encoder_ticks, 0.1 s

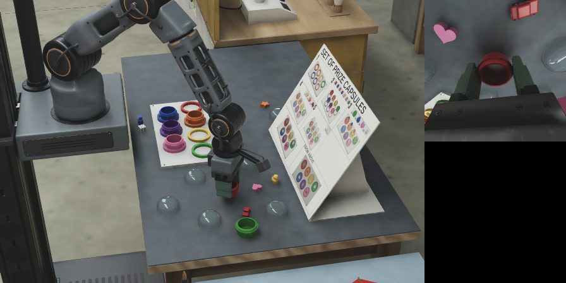R joints 38 45 104 0 30 -8, 414 -281 33, 0 -1 -100, -50 -86 1, 51. Torso joints 583. Base. Camera 171 -1670 1084, 12 83 -55, 99 -16 -2
2484,2565,3231,2043,2390,1960,51,583,0,0,2048

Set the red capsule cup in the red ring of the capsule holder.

2455,2487,3291,2042,2409,1989,49,583,0,0,2048
